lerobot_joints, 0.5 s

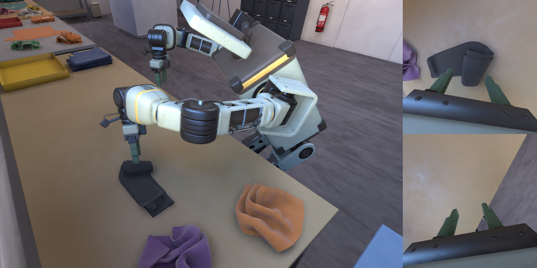R joints 134 45 -79 113 103 -103 -84, 469 -200 134, 1 0 -100, -45 -89 -1, 54. L joints 140 29 -106 86 -90 102 55, 582 247 65, -1 41 -91, 3 -91 -41, 74. Torso joints 281. Base. Camera 461 872 626, -14 -78 -61, -98 17 0
{"right_j1.pos": 134.4, "right_j2.pos": 45.3, "right_j3.pos": -79.1, "right_j4.pos": 112.5, "right_j5.pos": 102.6, "right_j6.pos": -103.3, "right_j7.pos": -83.7, "right_grip.pos": 49, "left_j1.pos": 140.0, "left_j2.pos": 29.4, "left_j3.pos": -106.3, "left_j4.pos": 85.9, "left_j5.pos": -90.0, "left_j6.pos": 102.5, "left_j7.pos": 55.2, "left_grip.pos": 67, "t1.pos": 280.8, "forward.pos": 0.0, "left.pos": 0.0, "turn_left.pos": 0.0}

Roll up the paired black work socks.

{"right_j1.pos": 134.4, "right_j2.pos": 45.3, "right_j3.pos": -79.1, "right_j4.pos": 112.5, "right_j5.pos": 102.6, "right_j6.pos": -103.2, "right_j7.pos": -83.7, "right_grip.pos": 49, "left_j1.pos": 138.3, "left_j2.pos": 29.2, "left_j3.pos": -107.4, "left_j4.pos": 86.5, "left_j5.pos": -92.0, "left_j6.pos": 101.1, "left_j7.pos": 55.6, "left_grip.pos": 67, "t1.pos": 280.8, "forward.pos": 0.1, "left.pos": -0.1, "turn_left.pos": 0.0}
